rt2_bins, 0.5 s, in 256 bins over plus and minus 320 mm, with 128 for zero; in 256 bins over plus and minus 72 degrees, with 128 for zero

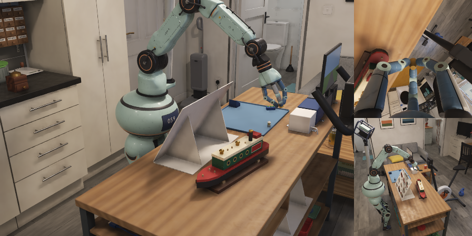R 650 -4 211, 47 0 -88, 88 -2 47, 15, tips 0 -15 146, 14 8 146, -13 8 147. Base. Camera 1090 -1441 719, -52 77 -37, 84 55 -2

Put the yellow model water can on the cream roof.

0 125 78 128 129 140 102 255 128 128 128 128 128 128 128 128 128 128 128 128
